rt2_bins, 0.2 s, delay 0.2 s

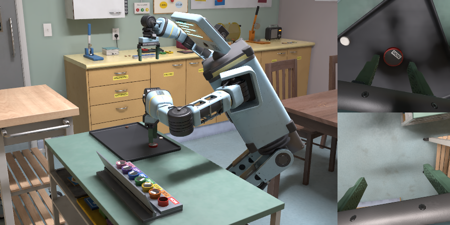R 524 -342 335, 1 0 -100, 76 65 1, 110. L 449 205 46, 1 0 -100, 17 99 1, 55. Base. Camera 272 1922 702, 6 -95 -29, -100 -6 0

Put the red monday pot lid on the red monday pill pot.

0 128 128 128 128 128 128 0 128 127 116 128 128 128 128 128 128 128
